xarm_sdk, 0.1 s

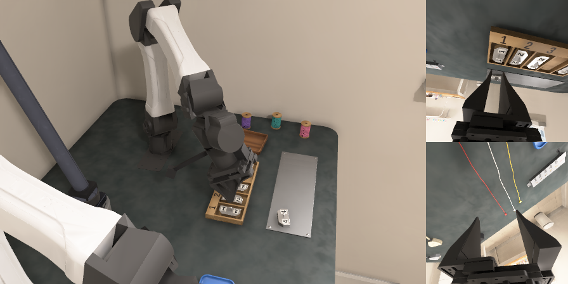R 346 -302 114, 33 6 -94, 48 85 22, 75. L 309 98 64, 51 1 -86, 0 100 1, 21. Camera 441 -548 691, -21 78 -59, 97 26 0
right.set_servo_cartesian([345.8, -301.7, 114.3, 166.9, 14.8, 147.4])
right.set_gripper_position(850)
left.set_servo_cartesian([309.4, 97.7, 64.3, 179.6, 30.6, 179.8])
left.set_gripper_position(235)

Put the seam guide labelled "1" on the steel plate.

left.set_servo_cartesian([309.3, 96.9, 53.3, 179.8, 30.6, 179.9])
